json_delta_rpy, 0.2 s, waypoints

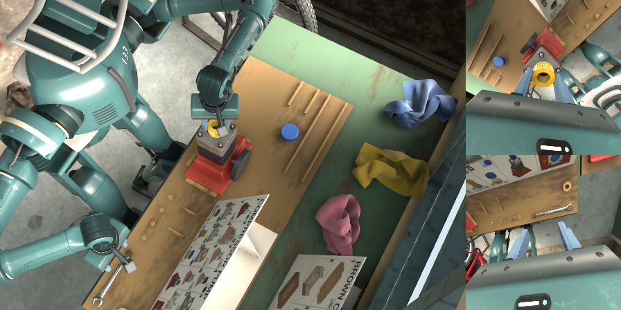R 302 -327 215, -1 1 -100, -3 -100 -1, 58. L 364 63 289, 0 -1 -100, -88 -48 1, 42. Base. Camera 750 -527 1696, -20 35 -91, 87 48 -1

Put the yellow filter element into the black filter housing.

{"right": {"position": {"x": -0.2, "y": -0.1, "z": 0.1}}, "left": {"position": {"x": -9.6, "y": 14.6, "z": -5.0}, "grip": 0.29}, "base": {"forward": -0.1, "left": 0.0, "turn_left": 0.0}}
